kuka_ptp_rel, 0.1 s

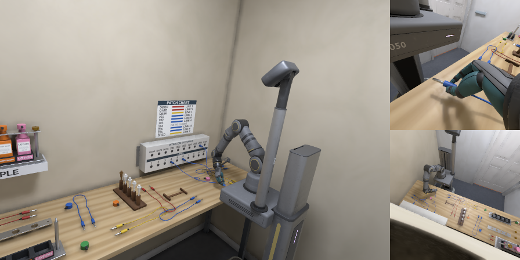R joints 9 44 0 108 19 72 -119, 299 1 50, -50 -21 -84, -33 94 -4, 3, tips 13 28 105, 13 49 106, 6 38 53. Torso joints 577. Base. Camera -513 1120 777, 69 -68 -26, -67 -73 11

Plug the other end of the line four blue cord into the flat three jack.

PTP_REL {A1 0.84, A2 -3.52, A3 -0.44, A4 1.50, A5 2.49, A6 -1.56, A7 2.40}
GRIP(0.0)
